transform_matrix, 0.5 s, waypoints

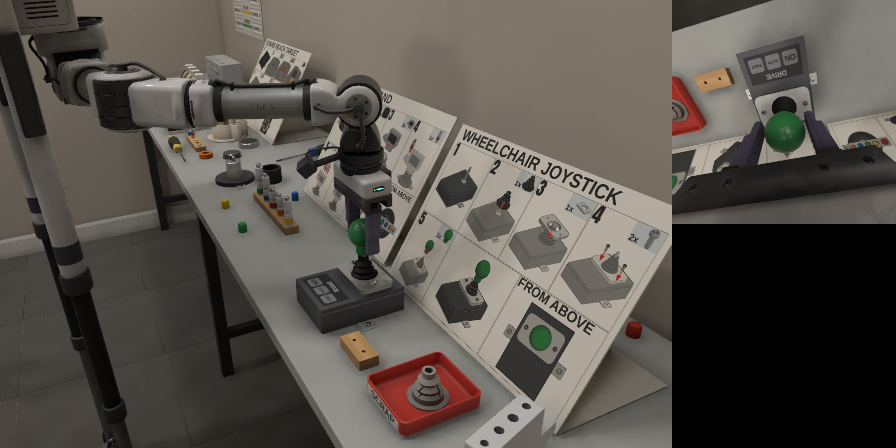R 495 -613 121, 1 0 -100, 18 98 1, 55. Base. Camera 7 -1273 541, 50 75 -43, 82 -57 -4
matrix: -0.984 0.178 0.010 0.495 0.178 0.984 0.004 -0.613 -0.009 0.006 -1.000 0.121; gripper: 0.055
base: 0.000 0.000 0.000

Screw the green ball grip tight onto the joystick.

matrix: -0.566 -0.824 0.011 0.495 -0.825 0.566 -0.002 -0.614 -0.004 -0.010 -1.000 0.121
